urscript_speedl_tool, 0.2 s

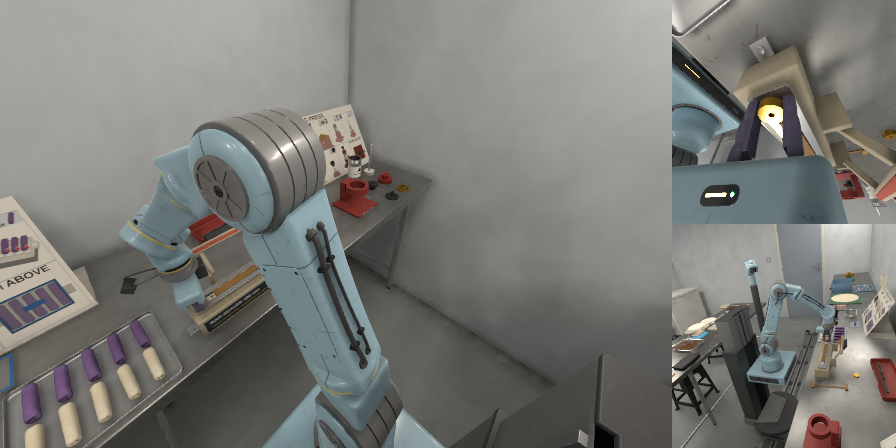R -319 472 331, 0 100 0, -58 0 81, 25. Base. Camera 550, 0 62 78, 100 0 0

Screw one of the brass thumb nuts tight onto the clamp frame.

speedl(in_tool([-0.027, -0.007, 0.000, -0.03, 0.03, 2.00]), a=5)
rq_move(255)
set_base([0.000, 0.000, 0.00])
